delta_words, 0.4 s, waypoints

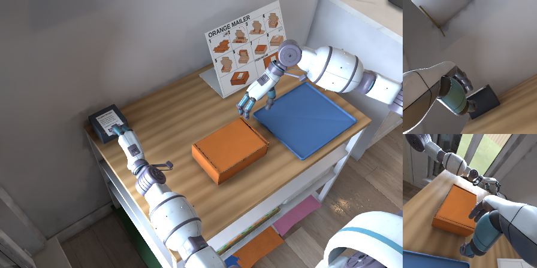R 227 1053 932, 2 100 -2, -90 1 -43, 78, tips 21 9 153, 30 107 154, 6 107 154. L -295 1117 848, -51 53 67, 31 85 -43, 31, tips 21 -33 154, 30 -84 155, 6 -84 154. Base. Camera 1996, 1 79 61, 100 -1 0

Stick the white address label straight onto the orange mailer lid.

R right 0 open 1t500500500i500500500m500500500 L left 16 up 1 away 22 close 13t500492500i500507500m500506500 B500500500
